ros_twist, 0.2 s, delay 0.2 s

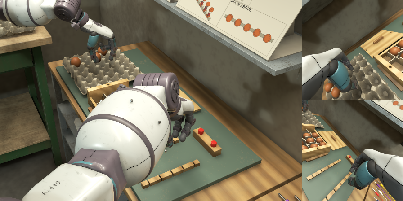R 718 -383 174, 0 0 -100, 96 29 0, 19, tips 21 38 153, 30 78 155, 6 77 155. L 800 194 136, 0 0 -100, -98 18 0, 24, tips 21 -27 153, 22 -90 155, 9 -54 93. Base. Camera 258 -919 801, 47 66 -58, 83 -56 2

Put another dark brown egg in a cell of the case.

right_twist: {linear: {x: 0.000, y: 0.000, z: 0.000}, angular: {x: 0.00, y: 0.00, z: 0.00}}
right_gripper: {position: 0.019}
right_thumb: {thumb_x: 0.000, thumb_y: 0.000, thumb_z: 0.000}
right_index: {index_x: 0.000, index_y: 0.000, index_z: 0.000}
right_middle: {middle_x: 0.000, middle_y: 0.000, middle_z: 0.000}
left_twist: {linear: {x: 0.047, y: 0.226, z: -0.007}, angular: {x: -0.02, y: 0.01, z: 0.16}}
left_gripper: {position: 0.025}
left_thumb: {thumb_x: 0.000, thumb_y: 0.000, thumb_z: 0.000}
left_index: {index_x: 0.000, index_y: 0.000, index_z: 0.000}
left_middle: {middle_x: 0.000, middle_y: 0.000, middle_z: 0.000}
cmd_vel: {linear: {x: 0.000, y: 0.000}, angular: {z: 0.00}}
